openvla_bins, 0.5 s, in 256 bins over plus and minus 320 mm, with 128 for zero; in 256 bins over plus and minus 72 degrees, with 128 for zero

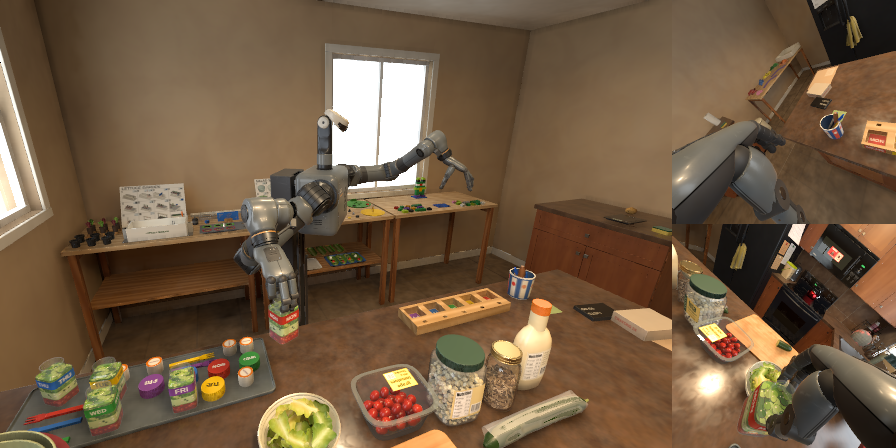R -126 182 773, -1 95 33, 49 29 -83, 41, tips 17 16 124, 26 74 125, 6 73 124, -13 42 57. L 525 -161 1419, -1 95 32, -98 -7 18, 96, tips 17 13 122, 29 -106 123, 6 -107 125, -18 -107 121. Base. Camera 701, 1 -95 -32

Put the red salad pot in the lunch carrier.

185 117 138 129 107 121 70 128 128 128 128 128 128 128 128 128 128 128 128 128 128 128 128 128 128 255 128 128 128 128 128 128 128 128 128 128 128 128 128 128 128
